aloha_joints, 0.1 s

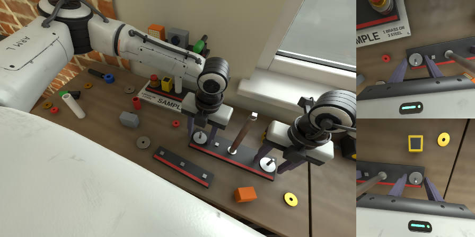R joints 85 34 -101 105 -98 78 -108, 425 -128 27, 0 0 -100, 0 -100 0, 60. L joints 88 29 -104 105 84 -76 77, 414 97 29, 0 0 -100, 1 -100 0, 60. Torso joints 315. Base. Head 28 54. Camera 135 34 514, 52 28 -81, 47 -88 0
[1.532, 0.509, -1.818, 1.836, 1.464, -1.324, 1.350, 0.47, 1.479, 0.601, -1.757, 1.832, -1.703, 1.361, -1.891, 0.47, 0.315, 0.000, 0.000, 0.000, 0.487, 0.943]

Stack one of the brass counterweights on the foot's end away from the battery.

[1.571, 0.525, -1.792, 1.860, 1.505, -1.360, 1.347, 0.47, 1.496, 0.607, -1.745, 1.835, -1.683, 1.377, -1.898, 0.47, 0.317, 0.000, 0.000, 0.000, 0.486, 0.942]
